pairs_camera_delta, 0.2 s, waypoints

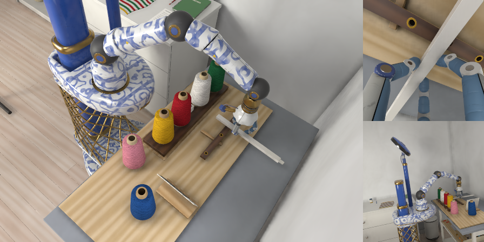R 229 37 1128, -9 57 82, 65 -58 48, 32, tips 0 -14 147, 21 16 148, -27 17 147. Base. Camera 1794, 8 -57 -82

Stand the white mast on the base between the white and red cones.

position x=-5 y=-16 z=+7 rotation rx=-1.9 ry=+8.5 rz=+11.0 grip=-15 thumb thumb_x=+0 thumb_y=+22 thumb_z=-12 index index_x=-7 index_y=-18 index_z=-6 middle middle_x=+1 middle_y=-12 middle_z=-2 | base forward=+0 left=+0 turn_left=+0.0
